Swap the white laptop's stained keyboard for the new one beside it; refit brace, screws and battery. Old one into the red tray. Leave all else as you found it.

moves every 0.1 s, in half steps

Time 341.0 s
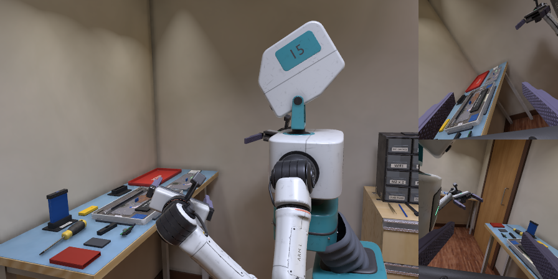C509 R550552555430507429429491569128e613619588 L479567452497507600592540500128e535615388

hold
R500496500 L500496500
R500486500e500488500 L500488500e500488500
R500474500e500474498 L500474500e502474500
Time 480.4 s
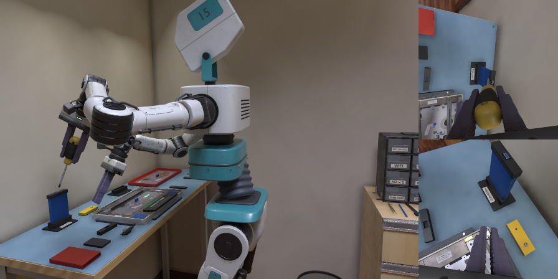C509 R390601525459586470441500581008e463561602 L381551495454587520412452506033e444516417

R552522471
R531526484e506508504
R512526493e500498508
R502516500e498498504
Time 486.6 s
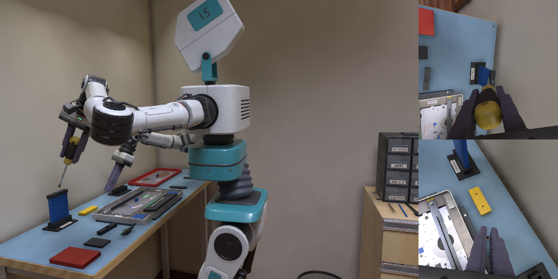C509 R390600563459586471441500581008e473560631 L381551495454587520412452506033e444516417

R571504578
R573502578
R573502578
R573504578
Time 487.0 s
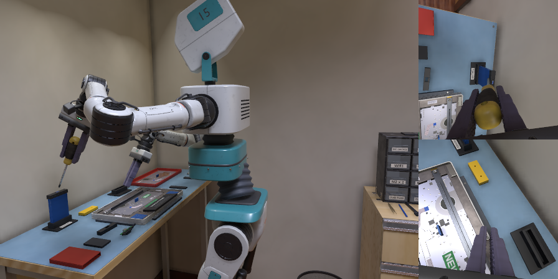C509 R406600580459586471441500581008e489560647 L381551495454587520412452506033e444516417

R571504576
R562510568
R551520555
R530528532
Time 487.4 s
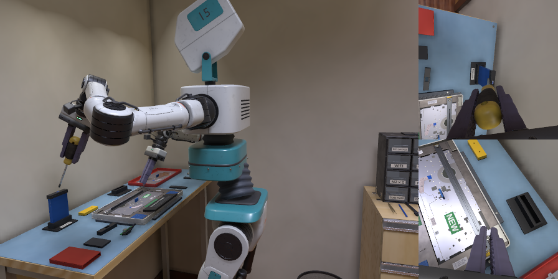C509 R420602595459586470441500581008e507556659 L381551495454587520412452506033e444516417

R511528513
R502518504
hold
R500502500
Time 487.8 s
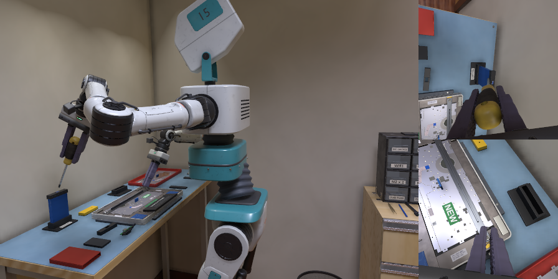C509 R422606597460587470441500581008e510557659 L381551495454587520412452506033e443516417

hold
hold
R500504498
R502510498
R502512500
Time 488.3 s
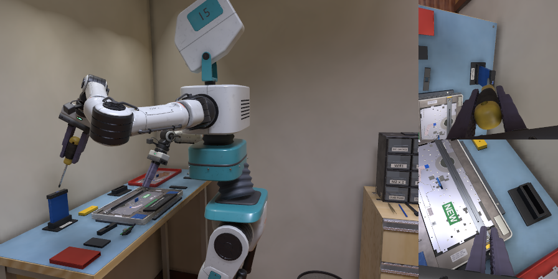C509 R422607597460587470441500581008e510557659 L381551495454587520412452506033e443516417

R502510500
hold
hold
R502504500
R502500500
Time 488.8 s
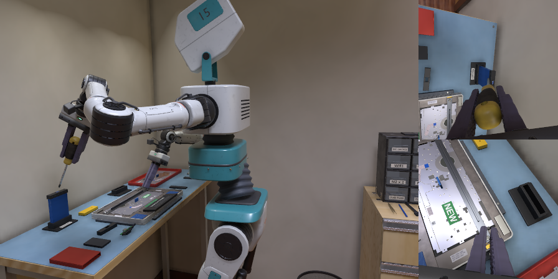C509 R422608596459586470441500581008e510557659 L381551495454587520412452506033e444516417

hold
R502502500
R502504500
R500506500
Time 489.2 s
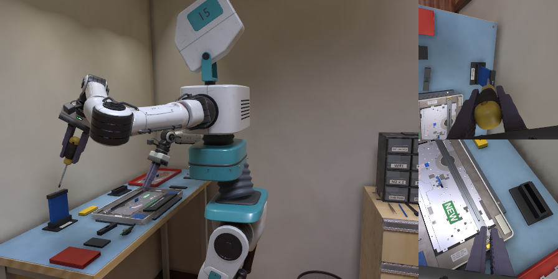C509 R422608596460587470441500581008e510557659 L381551495454587520412452506033e443516417

R500504500
hold
hold
R500504500500500500510 L507508512498502494500
R500502500500500500509 L516518527493504486500
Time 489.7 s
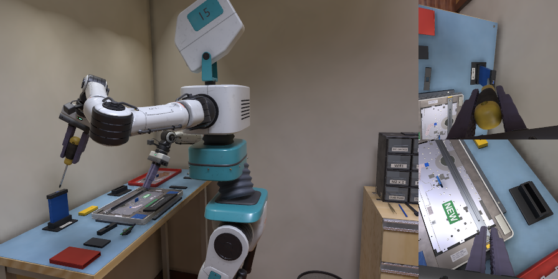C509 R422608596459587470441500581008e511557659 L382552496456587520411454507033e442517418

R500490500 L525530549487506479500
R500474504 L536542564482510471500
R503460520498502502500 L545548575480514465500
R506460540498504504500 L549550581480514463500e424510601
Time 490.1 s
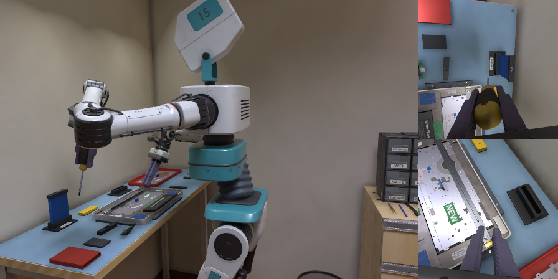C509 R422603598459586470442500581017e511555660 L390560509477597511405476518033e426520434

R512476565496504506500 L547550577482512465500e440506596
R515492587494506506500 L538548564484510471500e457498581
R518498597495506508500 L524544539491506483500e477498550
R518498595495506508500 L509536515498504494500
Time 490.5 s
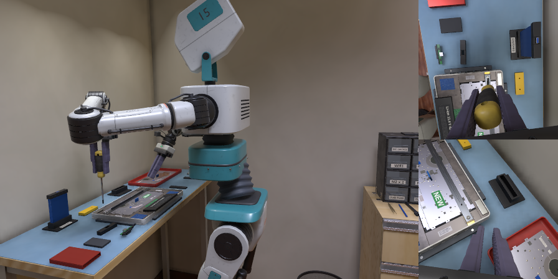C509 R426600616453583469445500583017e525544667 L398571522499600500404499527033e416520451

R517498587495506508500 L502520502
R515498579494506506500
R510498560496504504500
R506500538498502504500
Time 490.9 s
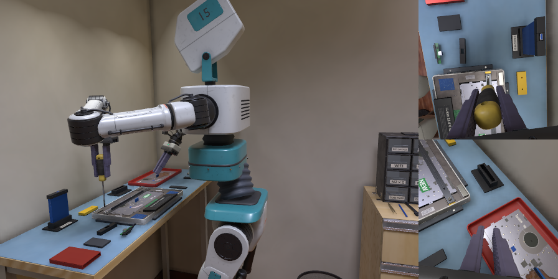C509 R429600632448580468448500586017e536534670 L398574523500600500404500528033e416521451

R503502516
R500500504
hold
R500500500
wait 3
R502500500
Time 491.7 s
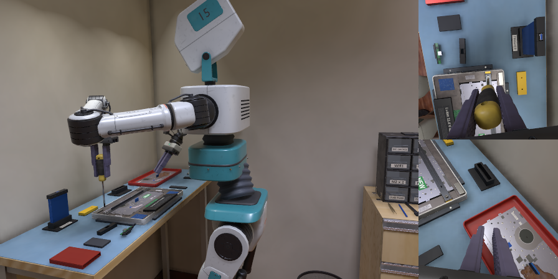C509 R429600635447579468449500586017e537532670 L398574523500600500404500528033e416521451

hold
hold
hold
L500512502
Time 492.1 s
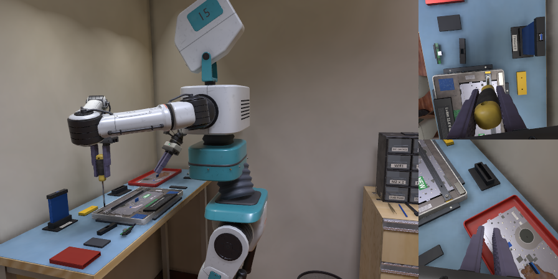C509 R429600635447579468449500586017e537532670 L398574523500600500404500528033e416521451

L500524502
L502524500
L502518500
L500514500
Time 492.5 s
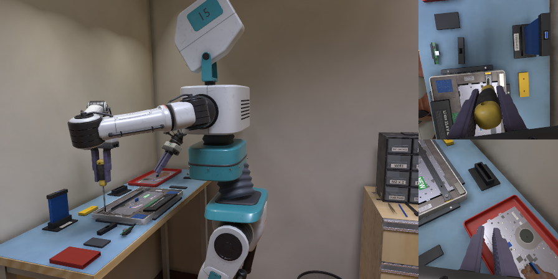C509 R429600635447579468449500586017e537532670 L398579523500600500404500528033e416523451

L500512500500508500500
L500506500500546500500
L500506500500588500500
L500506500498608500500
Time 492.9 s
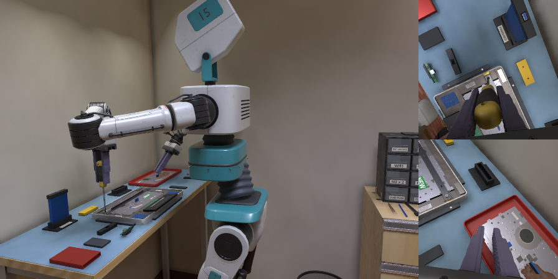C509 R429600635447579468449500586017e537532670 L398580523500600500426500567033e416524451

L500504500500610500500
L500504500500610500500
L500504500500612500500
L500504500500612500500
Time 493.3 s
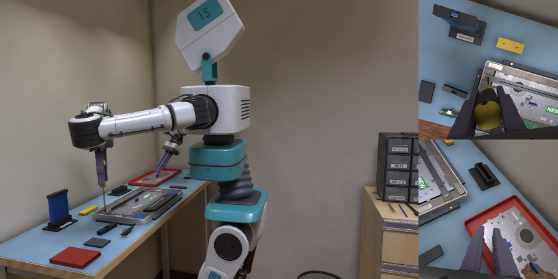C509 R429600635447579468449500586017e537532670 L398580523500600500501500600033e416523451

L500504500500610500500
L500504500500610500500e500490498
L500504500500612500500
R500502500 L500504500500612500500
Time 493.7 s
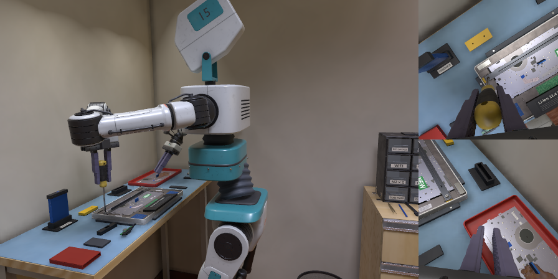C509 R429599635447579468449500586017e537532670 L398580523500600500575500566033e416522451

L500504500500612500500
L500504500500612500500
L500504500500610500500
L500504500500610500500
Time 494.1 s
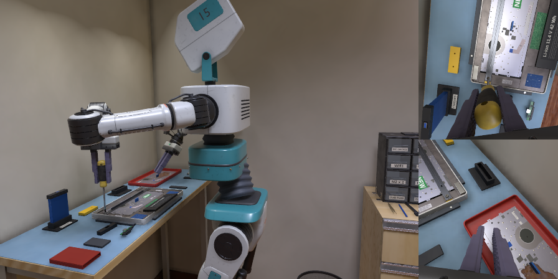C509 R429600635447579468449500586017e537532670 L398580523500600500599500487033e416522451

L500504500500612500500
L500504500500612500500
L500504500500610500500
L500504500500610500500
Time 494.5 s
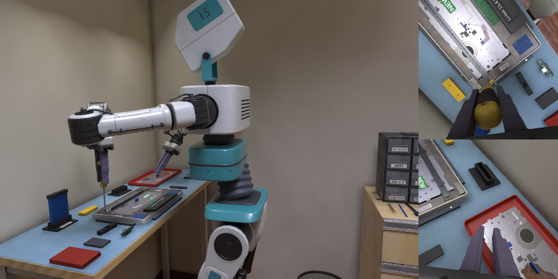C509 R429600635447579468449500586017e537532670 L398580523500600500556500417033e416521451

L500504500500612500500
L500504500500612500500e500490498
L500504500500612500500
L500504500500610500500
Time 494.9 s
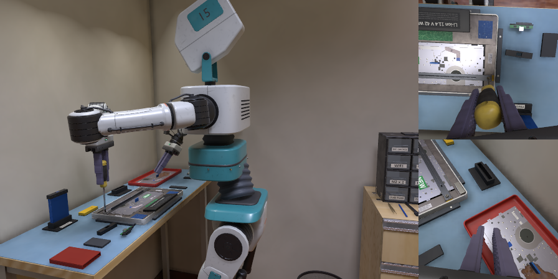C509 R429600635447579468449500586017e537532670 L398580523500600500475500403033e416520450

L500504500500610500500
L500502500500612500500
L500502500500604500500
L500502500500564500500
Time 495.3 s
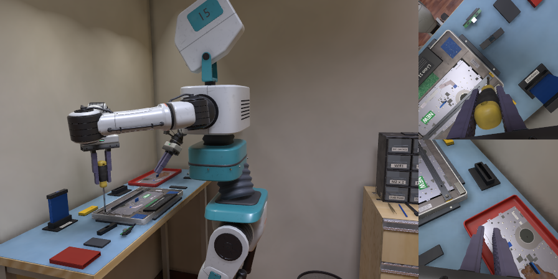C509 R429600635447579468449500586017e537532670 L398580523500600500415500448033e416520450

L500502500500522500500
hold
hold
L500496500
L500490500500492500500
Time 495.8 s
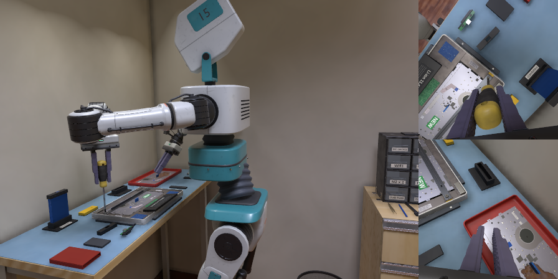C509 R429600635447579468449500586017e537532670 L398580523500600500413500451033e416520450

L500490500500452500500
L500494500500408500500
L500498500500390500500
L500500502500388500500
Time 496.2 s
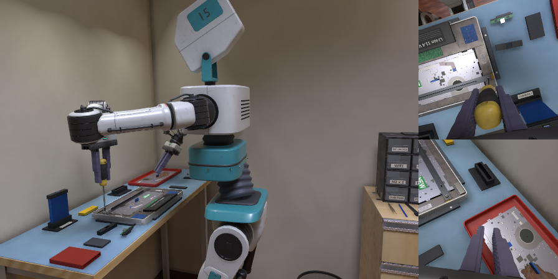C509 R429600635447579468449500586017e537532670 L398578523500600500463500407033e416520450

L500500502500388498500e498494504
L500500500500388498500
L500500500500388500500
L500500500500386500500
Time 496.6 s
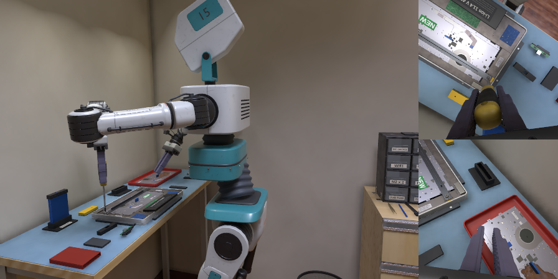C509 R429600635447579468449500586017e537532670 L398579523500600500547500412033e416520451

L500500500500386500500
L500500500500388500500
L500500500500388500500
L500500500500386500500
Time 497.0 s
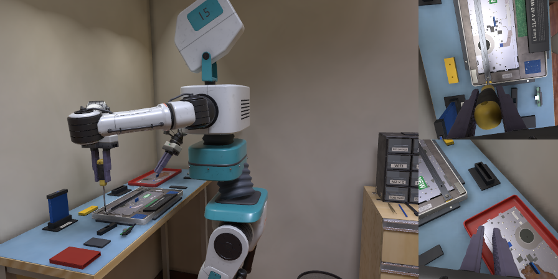C509 R429600635447579468449500586017e537532670 L398579523500600500598500479033e416521451

L500498500500386500500
L500498500500386500500
L500500500500388500500e500498500
L500500500500388500500
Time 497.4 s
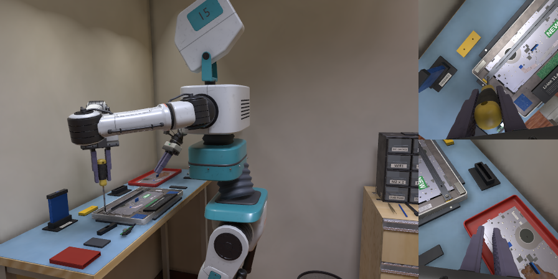C509 R429600635447579468449500586017e537532670 L398579523500600500579500561033e416521451

L500500500500386502500
L500500500500386500500
L500500500500386500500
L500500500500386500500e498494504
